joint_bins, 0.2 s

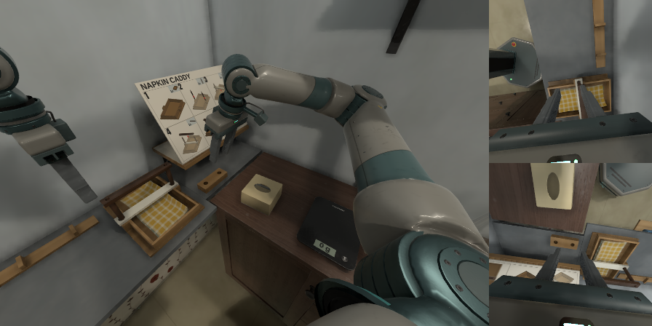R joints 98 51 -77 121 90 -91 47, 570 -223 198, 30 13 -95, -39 92 0, 50. L joints 106 32 -83 104 106 -101 8, 562 127 230, 1 0 -100, 92 39 1, 50. Torso joints 602. Base. Camera 129 -46 530, 67 -41 -62, -53 -85 0

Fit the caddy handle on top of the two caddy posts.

128 128 128 128 128 128 128 99 134 144 129 144 136 126 130 99 128 128 128 128
